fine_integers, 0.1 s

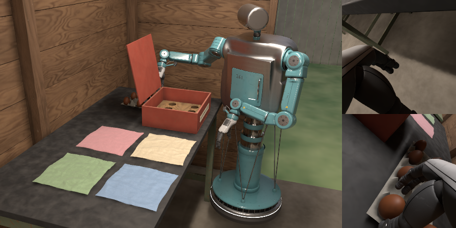R 176 -632 850, 0 0 -100, 94 35 0, 63, tips 15 8 125, 21 86 126, 4 86 125. L 271 -30 692, -10 0 -99, -99 0 10, 96, tips 15 12 123, 21 -106 124, 4 -106 125. Base. Camera 1791 937 1618, -68 -62 -39, -68 74 1
17597,-63182,85048,-17958,-25763,-24,6338,1493,790,12472,2109,8614,12577,417,8641,12533,27074,-3015,69245,21711,-21685,-1182,9600,1514,1194,12311,2122,-10563,12425,410,-10616,12530,0,0,0

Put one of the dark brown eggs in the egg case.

17609,-63188,84509,-17980,-25760,-2,6408,1508,755,12472,2105,8591,12578,418,8685,12535,27075,-3019,69234,21710,-21684,-1183,9600,1515,1193,12311,2122,-10561,12426,410,-10614,12531,8,3,0
